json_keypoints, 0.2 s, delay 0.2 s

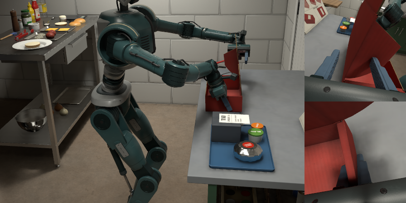R 512 -130 24, 45 0 -89, -1 -100 -1, 9. L 555 117 161, -3 -97 -25, -100 4 -1, 60. Base. Camera 454 -1703 757, -17 90 -41, 99 16 -4
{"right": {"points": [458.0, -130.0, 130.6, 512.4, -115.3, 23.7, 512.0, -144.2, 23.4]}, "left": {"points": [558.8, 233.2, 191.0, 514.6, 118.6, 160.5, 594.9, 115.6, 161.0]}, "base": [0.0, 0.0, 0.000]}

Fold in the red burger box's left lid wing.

{"right": {"points": [458.0, -127.5, 125.3, 513.1, -121.5, 18.4, 512.5, -141.5, 18.8]}, "left": {"points": [561.9, 196.4, 200.2, 528.2, 81.1, 170.8, 587.7, 79.0, 171.0]}, "base": [-0.1, 0.2, 0.000]}
